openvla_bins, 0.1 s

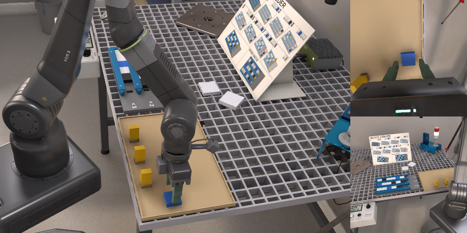R -4 184 1130, -6 77 63, 25 63 -74, 52. Camera 1771, 6 -77 -63

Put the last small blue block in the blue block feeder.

127 132 131 128 128 128 120
